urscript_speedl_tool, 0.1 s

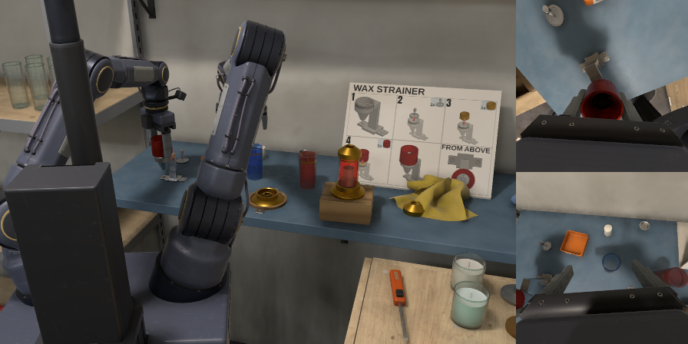R -54 501 1422, 6 83 56, 99 0 -11, 110. L -295 563 1392, 0 100 0, 66 0 -75, 58. Base. Camera 681, -1 42 91, 100 3 0

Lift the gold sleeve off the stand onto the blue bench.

speedl(in_tool([0.000, 0.000, 0.000, 0.00, 0.00, 0.00]), a=5) # right
rq_move(0) # right
speedl(in_tool([-0.002, 0.006, -0.001, 0.00, 0.00, -1.71]), a=5) # left
rq_move(143) # left
set_base([0.000, 0.000, 0.00])
